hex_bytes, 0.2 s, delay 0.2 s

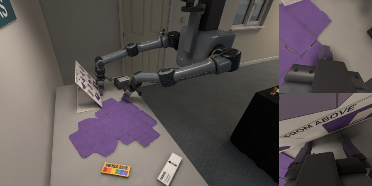R -335 747 1159, -5 100 -1, -13 0 99, 93. L -128 740 1041, -54 83 14, 25 0 97, 0. Base. Camera 760, 1 55 84, 100 -2 0

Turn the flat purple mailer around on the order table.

79679779980B7EE7DA68F800800800800800800F25800800800
